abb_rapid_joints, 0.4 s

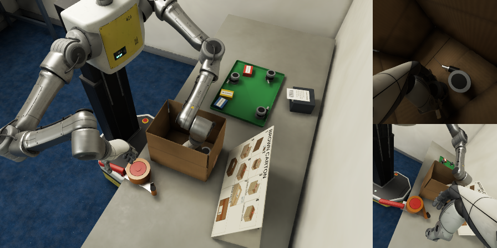R joints 16 72 7 121 106 -98 -41, 462 -424 1082, -2 -17 -98, 11 98 -17, 60, tips 12 13 134, 25 89 135, 6 89 136, -11 89 131. L joints 74 10 -84 73 88 -66 -101, 609 -140 834, 47 -14 -87, 88 16 45, 35, tips 14 -25 134, 25 -76 135, 7 -77 135, -11 -72 131. Torso joints 782. Base. Camera 964 -682 1992, -36 48 -80, 81 59 -1
T_ROB_R: MoveAbsJ [16.0,72.0,6.7,121.3,105.9,-98.1,-41.0], vmax, fine, tool0;
T_ROB_R: g_MoveTo 59.9;
T_ROB_R: Set_thumb [12.4,13.0,133.9];
T_ROB_R: Set_index [24.6,89.0,135.2];
T_ROB_R: Set_middle [6.4,89.2,135.7];
T_ROB_R: Set_ring [-11.1,89.2,131.5];
T_ROB_L: MoveAbsJ [74.3,9.6,-84.4,73.3,87.6,-65.5,-100.9], vmax, fine, tool0;
T_ROB_L: g_MoveTo 34.9;
T_ROB_L: Set_thumb [14.5,-25.4,133.6];
T_ROB_L: Set_index [25.1,-76.2,135.1];
T_ROB_L: Set_middle [6.5,-76.7,134.9];
T_ROB_L: Set_ring [-11.2,-71.7,131.4];
Set_torso [782.3];
Set_base [0.0,0.0,0.0];

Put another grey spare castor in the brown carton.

T_ROB_R: Set_thumb [12.9,13.0,133.9];
T_ROB_R: Set_index [24.5,88.9,135.2];
T_ROB_R: Set_middle [6.4,89.6,135.8];
T_ROB_R: Set_ring [-11.1,89.0,131.5];
T_ROB_L: MoveAbsJ [74.4,9.6,-84.4,73.3,87.5,-65.6,-100.9], vmax, fine, tool0;
T_ROB_L: g_MoveTo 37.5;
T_ROB_L: Set_thumb [14.5,-24.6,133.6];
T_ROB_L: Set_index [25.1,-77.2,135.2];
T_ROB_L: Set_middle [6.6,-78.6,135.2];
T_ROB_L: Set_ring [-11.2,-73.2,131.4];
Set_base [0.1,-0.2,0.0];
